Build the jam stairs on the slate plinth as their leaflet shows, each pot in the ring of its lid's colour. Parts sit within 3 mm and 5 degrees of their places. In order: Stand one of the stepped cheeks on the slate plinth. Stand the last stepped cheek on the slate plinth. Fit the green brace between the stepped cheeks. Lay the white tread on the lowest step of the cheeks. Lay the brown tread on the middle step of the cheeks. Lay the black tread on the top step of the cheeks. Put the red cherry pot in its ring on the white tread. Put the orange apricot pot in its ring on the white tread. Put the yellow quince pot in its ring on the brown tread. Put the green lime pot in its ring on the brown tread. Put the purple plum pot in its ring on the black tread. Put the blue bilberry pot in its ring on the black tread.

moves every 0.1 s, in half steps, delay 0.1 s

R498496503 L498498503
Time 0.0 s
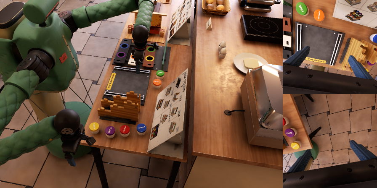C549 R438725365500600500482500402110e324725353 L502729503500600500482500402110e505690628

B498504500
B494515500
B490529500
B486540499
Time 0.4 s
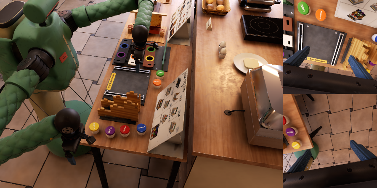C549 R437726371500600501483501402110e324725360 L500730509500600501483501402110e504690636

B482549499
B481553499
B481552500
L501500491 B483547500
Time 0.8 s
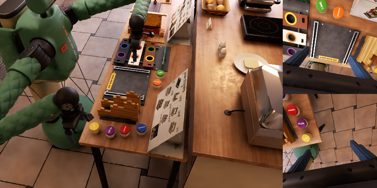C549 R432725396500600500482500402110e319725384 L496729534500600500482500402110e500690659

B487536500
B491524500
B496510501
hold
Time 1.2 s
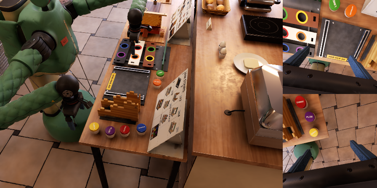C549 R430725407500600500482500402110e317725395 L494729545500600500482500402110e498690669

hold
hold
hold
R498492508 L496496495500500500460
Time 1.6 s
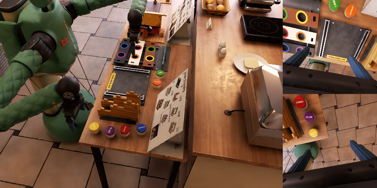C549 R430725406500600500482500402110e317725395 L494729544500600500482500402110e498689670

L495500474500500500460
L492504447500500500460
L490504427500500500460
L488504414498500499470
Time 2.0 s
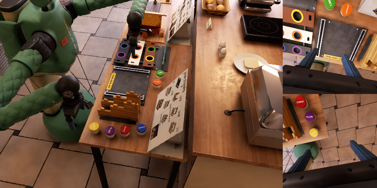C549 R430726406500600500482500402110e317725395 L493730533499600501482501402064e499690658

L488504407498500499500e503496397
L488504407
L486504406
L487506404
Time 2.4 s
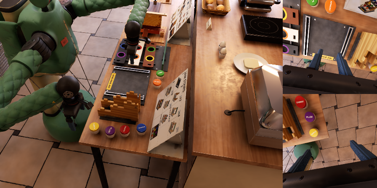C549 R430726406500600500482500402110e317725395 L491732512499600501482500402040e499689637

L488504402
L489504405e484504395
L487504404e478500396
L487504404
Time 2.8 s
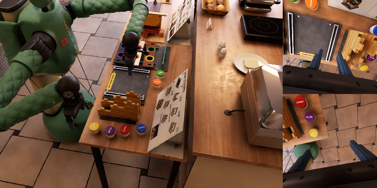C549 R430726406500600500482500402110e317725395 L488734489499600501482500402040e496688615

L488506407
L489514417
L492522432
L495526462
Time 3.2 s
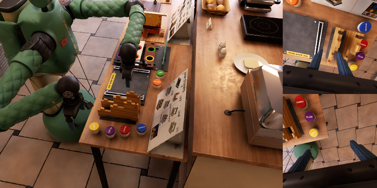C549 R430726406500600500482500402110e317724395 L486738469499600501482501402040e491691597

L497522489
L499512502
L498500503498500499500e495502485
L497496501
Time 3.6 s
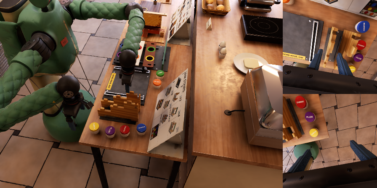C549 R430725406500600500482500402110e317724395 L486741468500600500482500402040e490693595

hold
hold
hold
L499496506
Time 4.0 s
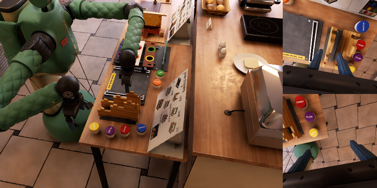C549 R430726406500600500482500402110e317724395 L486741468500600500482500402040e490692595

L498494508
hold
hold
hold
L499504497
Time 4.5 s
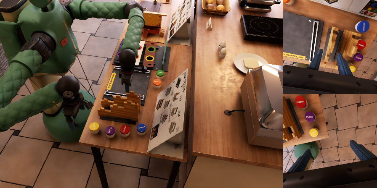C549 R430725406500600500482500402110e317724395 L486741469500600500482500402040e490692596

L501516494
L500540496
L497560501
L496566502
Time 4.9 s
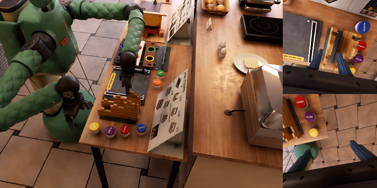C549 R430726406500600500482500402110e317724395 L486748467500600500482500402040e491698595

R498496503 L498560503e500536484
L498544503
L499526502
L499510502
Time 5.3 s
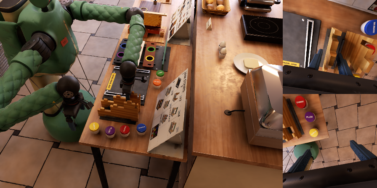C549 R430726406500600500482500402110e317724395 L486761468500600500482500402040e492703595

hold
hold
L498496503500500500460
hold
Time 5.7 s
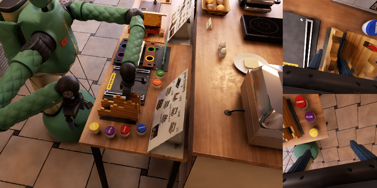C549 R430726406500600500482500402110e317724395 L486761468500600500482500402040e492703595

hold
hold
L499494502
L499484502
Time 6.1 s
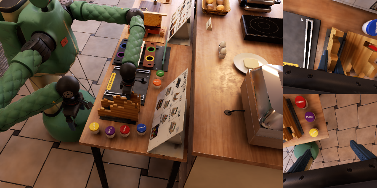C549 R430726406500600500482500402110e317724395 L486761468500600500482500402012e492703595

L497470501
L496452502
L498436503
L499432506e489472487
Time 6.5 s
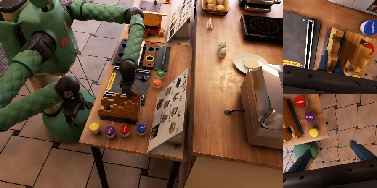C549 R430726406500600500482500402110e317724395 L486754467500600500482500402012e491699595

L500430512e491470492
L505446535e502478520
L509464563
L515478588
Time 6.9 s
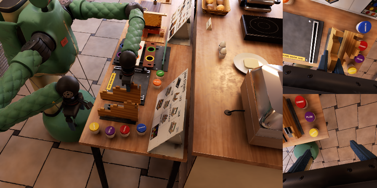C549 R430726406500600500482500402110e317725395 L487741475500600500482500402012e493692602

L516486598500500500500
L517490604e523502583
L516490603e519502581
L515490600e516506582
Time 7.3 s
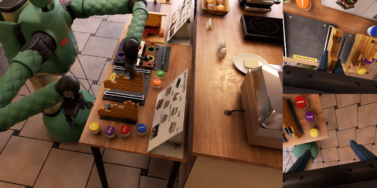C549 R430725406500600500482500402110e317725395 L491739494501600499482500402012e498691623

L516490603e513506587
L516492605e510506589
L516490603
L516490603
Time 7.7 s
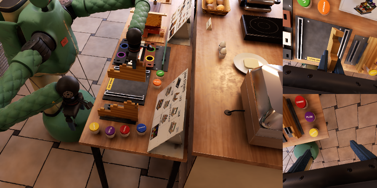C549 R430726406500600500482500402110e317725395 L495738516501600500482500402012e500692646

L516490603
L514492601e495508586
L515492600e492508588
L515500593e491512578
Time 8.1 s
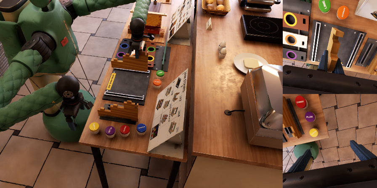C549 R430725406500600500482500402110e317725395 L499737541501600499482500402012e499693667

L510510576
L506516548
L502520520
L500512504
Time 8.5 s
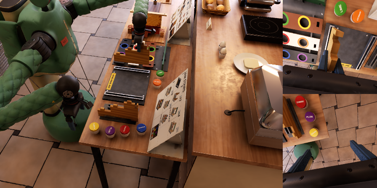C549 R430725406500600500482500402110e317725395 L501741552500600500482500402012e498696678

hold
hold
hold
L498510503
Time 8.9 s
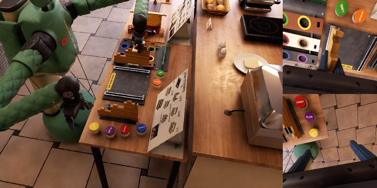C549 R430726406500600500482500402110e317725395 L501741552500600500482500402012e498696678

L499526502
L500536500501500503500
L497536501
L497536501
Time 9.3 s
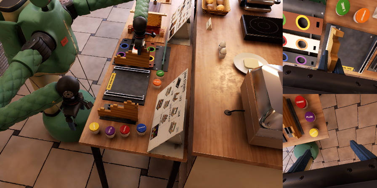C549 R430726406500600500482500402110e317725395 L501748552499600500482500402012e499701678

L498530503
L498520503e503510495
L498510503
L497506501
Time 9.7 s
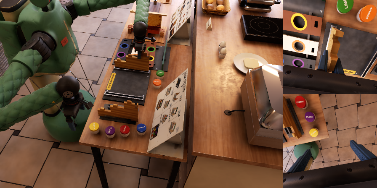C549 R430725406500600500482500402110e317725395 L501755552499600500482500402012e499703678

L499508502
L498510503
L498510503
L498508503
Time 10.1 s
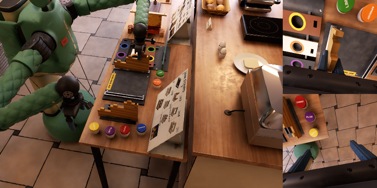C549 R430726406500600500482500402110e317725395 L501758552499600500482500402012e499705678

L498506503
L499504502
L499502502
hold
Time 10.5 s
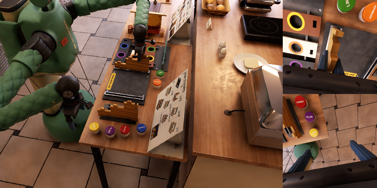C549 R430725406500600500482500402110e317725395 L501759552499600500482500402012e499705678

hold
R509498512500500500460 L498500503500500500522
R522500522500500500460
R542504539500500500460e547490491 Le503504490
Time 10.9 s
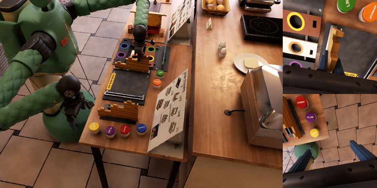C549 R434726409500600500482500402076e319724395 L501759552500600500482500402028e499706678

R561508555500500500460e563480489 L498496503
R574508567498500499471 L499482502
R576510571e576450494 L499466502
R576510571e575438496 L496438502e501490491
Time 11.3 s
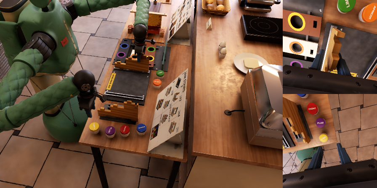C549 R448729421500600499482499402040e333717393 L501756552499600500482500402034e499704678

R576510571e577428499 L498414503498502499500e495464492
R586510579 L500414504500508500500
R591508582 L507420511500516500504
R581510574 L528450528500526500500
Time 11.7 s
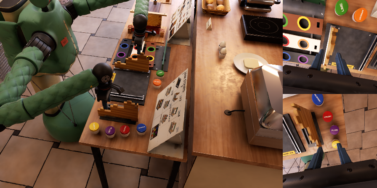C549 R467732438499600499482499402040e349702393 L503737553500600500473500404038e497696679

R577512569 L544472543500536500500
R569518564 L557498553500548500500
R559524554e573442522 L564518561500558500500e494530538
R534528532e546462516 L564530561498562499500
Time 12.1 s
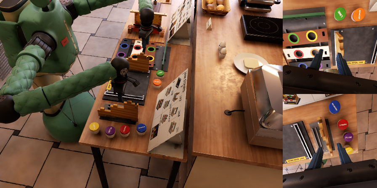C549 R481737450499600499482499402040e366688397 L515738563499600500444499417038e496699687

R511522513e524488507 L560534559498564499500
R498514503 L558536555501566498500
L559536554501566498500
L561538557500564500500
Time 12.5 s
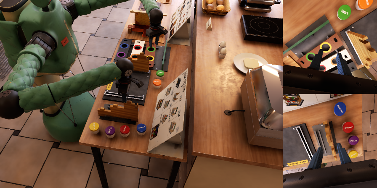C549 R483741451500600500482500402040e367687398 L530747577499600500408499460038e494707696

L564544561500564500500
L564548561499564497500e493534524
L561552557499560497500e494526518
L554558551501548498500
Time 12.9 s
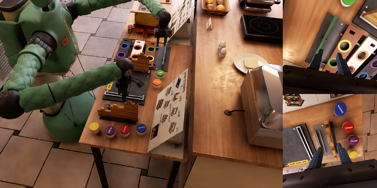C549 R483740451500600500482500402040e368687398 L545759590500600500400500506038e491714704

L540562538500534500500
L523552523500520500500
L506536510
L500514504
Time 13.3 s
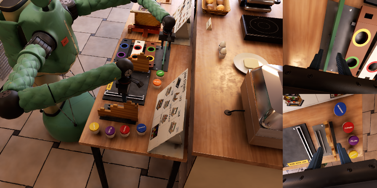C549 R483741451500600500482500402040e367687398 L549769594499600500402499518038e490720706

hold
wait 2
L499498502
hold
R498494503 L497498501
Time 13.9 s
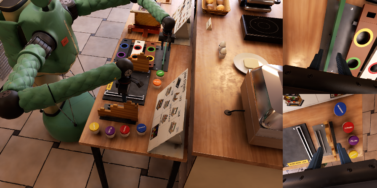C549 R483741451500600500482500402040e367687398 L549770594499600500402499518038e490720706

R497492505
R497494505 L497498501
hold
hold
R499506497
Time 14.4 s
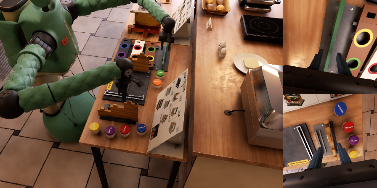C549 R483740452500600500482500402040e367687398 L549770594499600500402499518038e490720706

R500518496
R500540496
R498560499
R499570502
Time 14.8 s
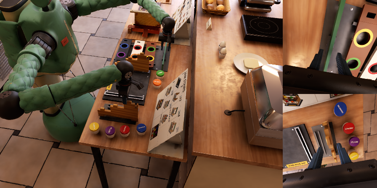C549 R483747450500600500482500402040e368689397 L549770594499600500402499518038e490720706

R499564502e520496505
R498546503e516488505
R498526503e517496503
R496510502
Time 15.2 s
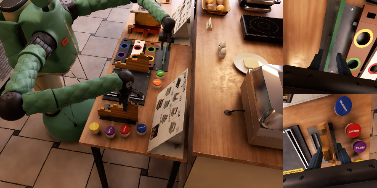C549 R483761451500600500482500402040e369690398 L549770594499600500402499518038e490720706

hold
hold
R498496503500500500460
hold
R499496502
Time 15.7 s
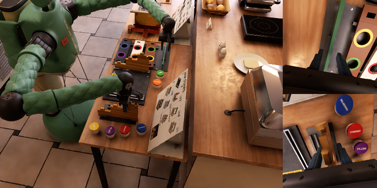C549 R483761451500600500482500402036e369690397 L549770594499600500402499518038e490720706

hold
hold
hold
R498494503
R498484503
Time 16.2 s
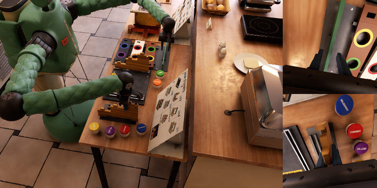C549 R483761451500600500482500402012e369690397 L549770594499600500402499518038e490720706

R499468502
R499450502
R498438503
R497430505
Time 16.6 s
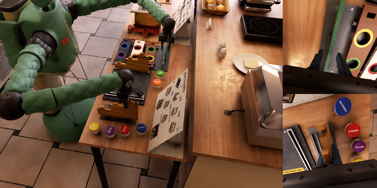C549 R483754451500600500482500402012e368687398 L549770594499600500402499518038e490720706

R500430512e515478509
R505444535
R509458563
R513472587
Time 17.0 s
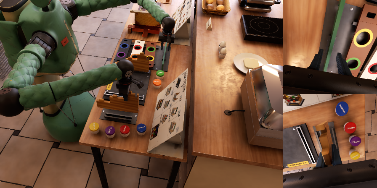C549 R484741458500600500482500402012e371681401 L549770594499600500402499518038e490720706

R515478600e571454533
R514482601e573460534
R514484601e575458538
R513492592e572462539
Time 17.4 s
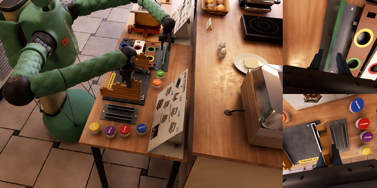C549 R488738477500600499482499402012e384671408 L549770594499600500402499518038e490720706

R510504573e565474536
R505514547e547490523
R500516519
R499508506
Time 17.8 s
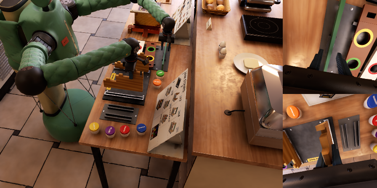C549 R490740491500600499482499402012e392667412 L549770594499600500402499518038e490720706

hold
R497496501
hold
hold
hold
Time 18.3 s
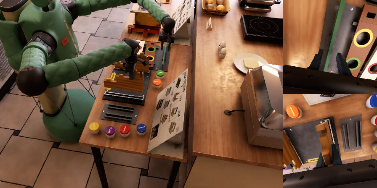C549 R490741491500600500482500402012e392667412 L549770594499600500402499518038e490720706

R500512500
R499528497
R499536497
R500538500
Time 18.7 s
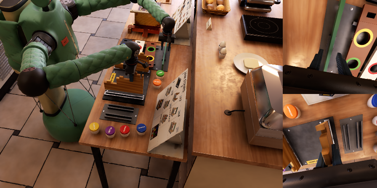C549 R490747490500600500482500402012e393669411 L549770594499600500402499518038e490720706

R498536503e525520501
R496530502
R496520502
R498510503
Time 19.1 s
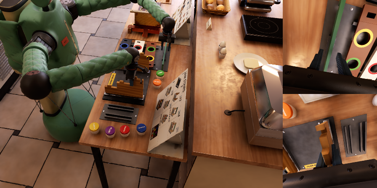C549 R490754490500600500482500402012e394672411 L549770594499600500402499518038e490720706

R498506503
R499508502
R499510502
R499510502e518490513
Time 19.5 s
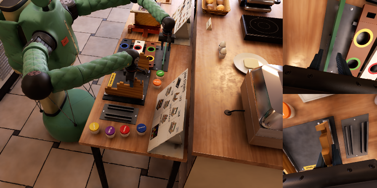C549 R490757490500600500482500402012e395673411 L549770594499600500402499518038e490720706

R499508502e516480516
R499504502e515484514
Re515492509
R497500501
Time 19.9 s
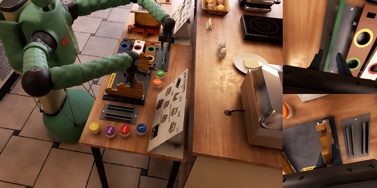C549 R490759490500600500482500402012e396669413 L549770594499600500402499518038e490720706

hold
hold
L497508501
L497522501499498497500
L497542501
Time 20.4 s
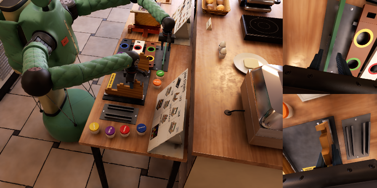C549 R490759490500600500482500402012e396669412 L549772594500600500402500518038e490721706

L499552502500500500500
L499546502e504524489
Re516502508 L497528501e503512490
L497512501
